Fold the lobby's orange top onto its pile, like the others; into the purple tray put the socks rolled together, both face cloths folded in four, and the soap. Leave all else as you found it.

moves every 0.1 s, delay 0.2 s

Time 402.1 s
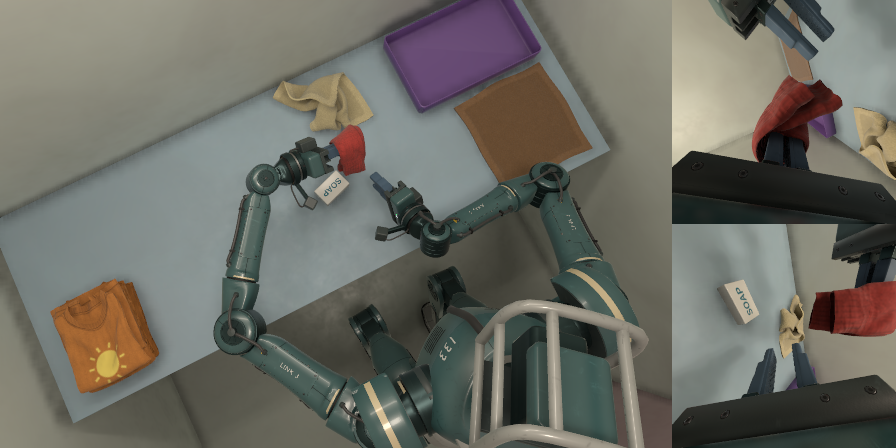C583 R525783313449552568471415544033e620770305 L510758327585525546455581538004e454744228

R515494511487503503540
R513495511487504502540
R509494510487504502540
R505494509487503502537e506492504
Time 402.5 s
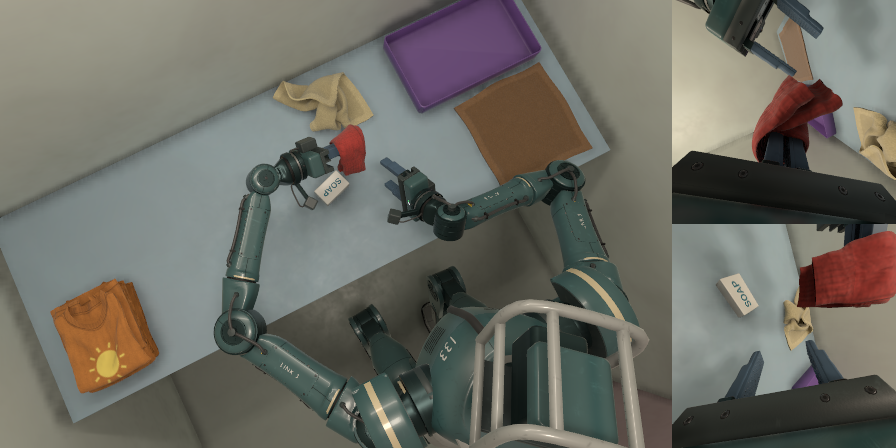C583 R532781317450563560478424561069e627769306 L510758327585526546455581538004e454744228

R501494509488501499500
R498495509488498496500
R495494511489497494500
R493494514489497493500
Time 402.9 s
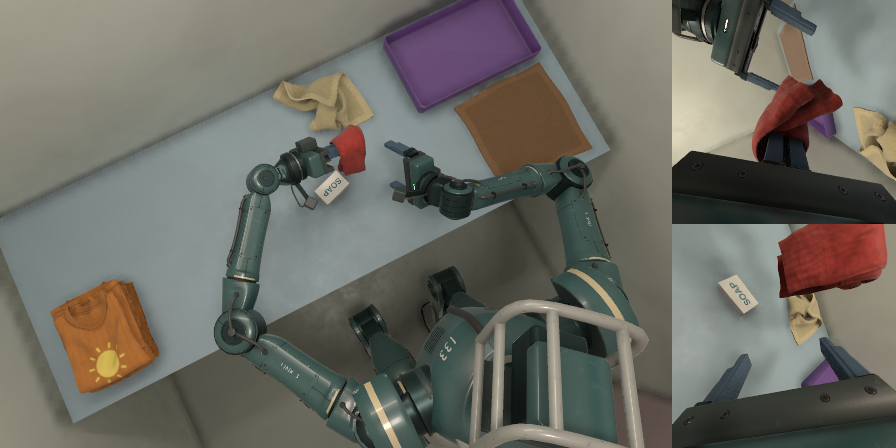C583 R533778321452573548478437575105e627765308 L510758327585526546455581538004e454744228

R492494516489496493500
R492494517488496494500
R492494517488496493500
R492493516489496493500
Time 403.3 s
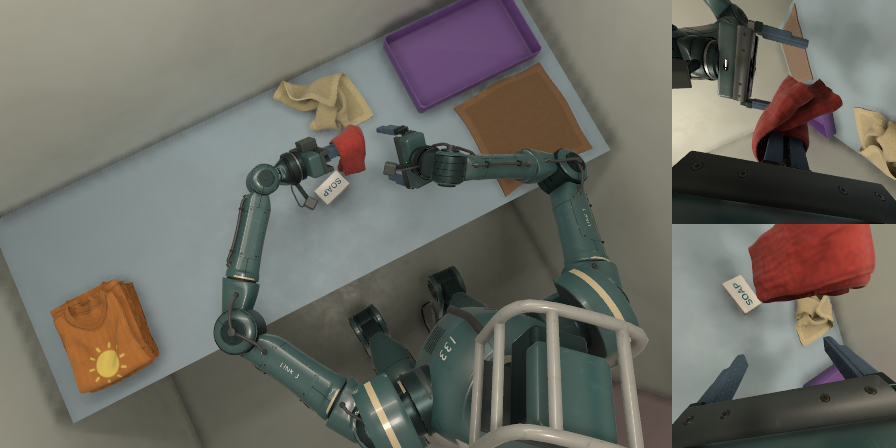C583 R530775328457585532469453583106e621759311 L510758327585526546455581538004e454744227

R493494514489497494500
R494494511489497494500
R493495506489496493500
R491495502489496493500
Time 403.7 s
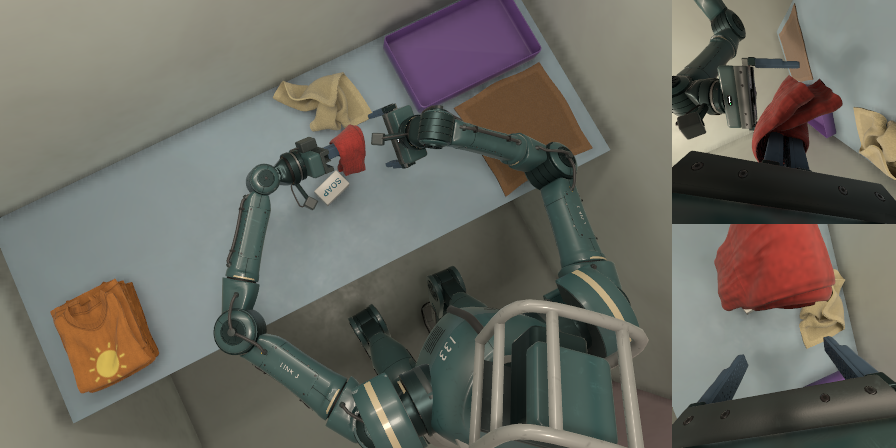C583 R527772334465593514461472588106e612753312 L510758328585526546455581538004e454744227

R486496497489497494500
R481496492489497494500
R479496488492498495500
R479495488495499497500
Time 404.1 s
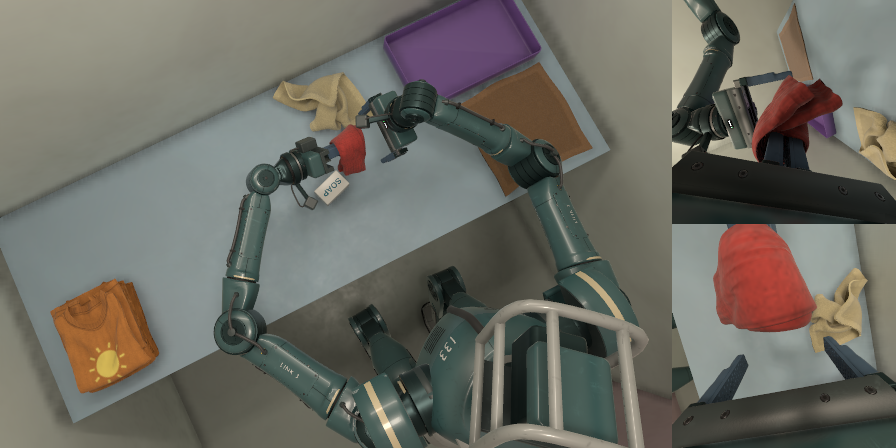C583 R521770333473596496454491589106e599746311 L510758328585526546455581538004e454744228

R481495489
R485495491
R491497495500500500500
R497499499
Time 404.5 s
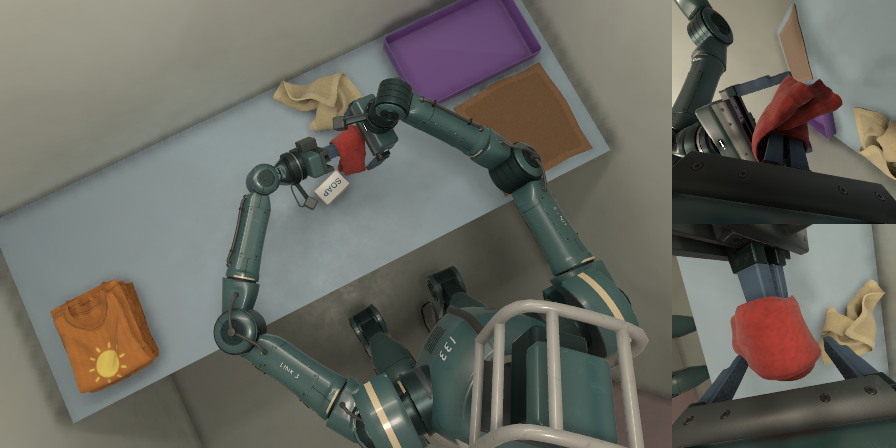C583 R513768328476597491453497588106e590743308 L510758327585526546455581538004e454744228

hold
hold
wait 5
R500500500500500500496
hold
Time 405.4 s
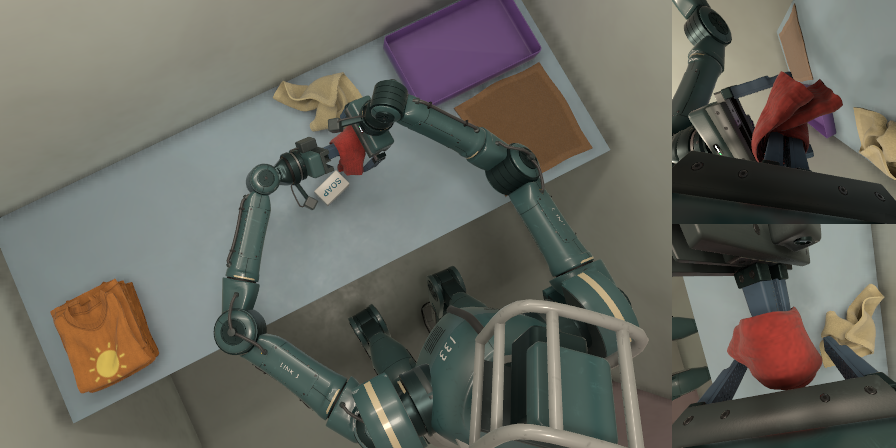C583 R512768328476597491453497588106e589742307 L510758327585526546455581538004e454744228

R500500500500500500496
hold
R500500500500500500496
hold
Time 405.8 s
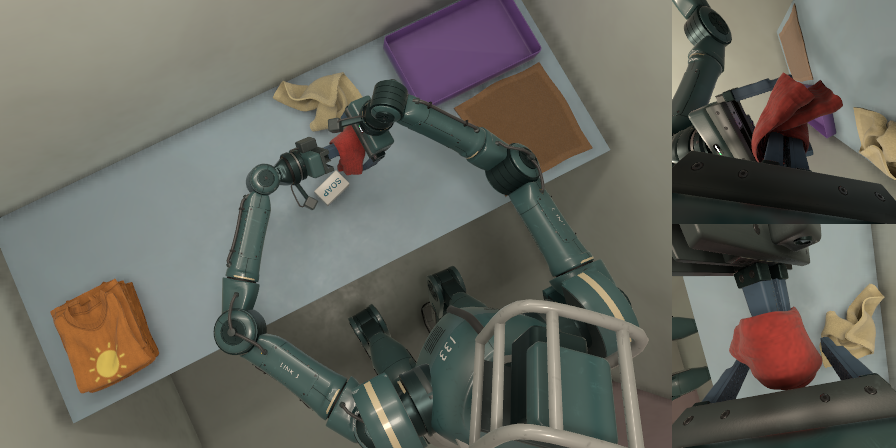C583 R512768328476597491453497588099e589742307 L510758327585526546455581538004e454744228

R500500500500500500496
hold
R500500500500500500496
hold
